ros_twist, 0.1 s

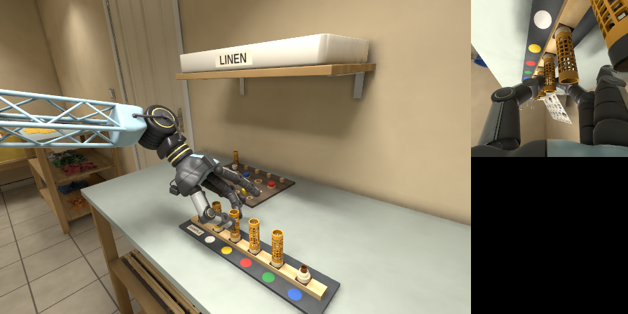R 595 -44 90, 40 -51 -76, 83 55 7, 15, tips 0 -20 174, 30 102 174, 0 19 177, -30 95 176. Camera 358 -481 416, 48 81 -33, 85 -52 -5

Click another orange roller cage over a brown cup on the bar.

twist: {linear: {x: -0.002, y: 0.006, z: 0.033}, angular: {x: 0.00, y: 0.00, z: 0.00}}
gripper: {position: 0.001}
thumb: {thumb_x: 0.000, thumb_y: -0.051, thumb_z: 0.035}
index: {index_x: 0.000, index_y: -0.014, index_z: 0.010}
middle: {middle_x: 0.000, middle_y: 0.070, middle_z: 0.061}
ring: {ring_x: 0.000, ring_y: -0.031, ring_z: 0.011}
